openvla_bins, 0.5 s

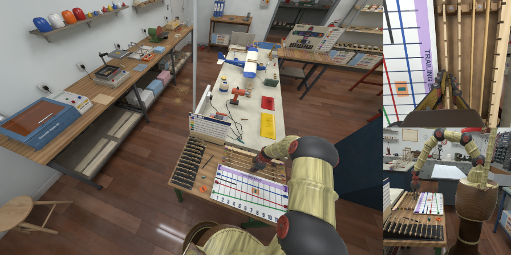R 466 323 1013, 1 62 78, 33 -74 59, 4. Base. Camera 1040, 0 -62 -78

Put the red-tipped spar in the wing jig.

119 130 90 128 128 128 1 128 128 128
